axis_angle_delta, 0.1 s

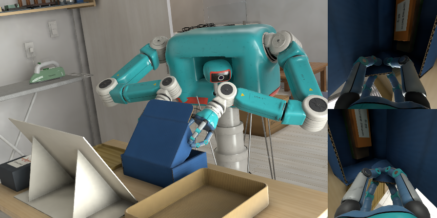R 469 -93 126, 82 -7 -57, 31 -78 54, 4, tips 0 -7 123, 7 0 123, 0 10 124, -9 0 123. L 512 119 124, 79 -27 -55, -58 -61 -54, 12, tips 0 13 119, 11 0 119, 0 -13 119, -10 0 119. Base. Camera 1584 817 584, -78 -57 -26, -56 82 -12

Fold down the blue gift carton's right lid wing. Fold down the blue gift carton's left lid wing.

right position: 0.1 0.1 0.2; rotation: -0.29 0.58 0.76 1.3; gripper: 0.0; thumb: 0.1 0.9 -0.6; index: -1.5 0.0 -1.0; middle: 0.3 -1.8 -1.1; ring: 1.0 0.0 -0.6
left position: -0.5 0.5 0.7; rotation: 0.23 0.89 -0.39 1.3; gripper: 1.7; thumb: 0.0 0.3 0.0; index: 0.3 0.0 0.0; middle: 0.0 -0.2 0.0; ring: -0.3 0.0 0.0
base: 0.0 0.0 0.0
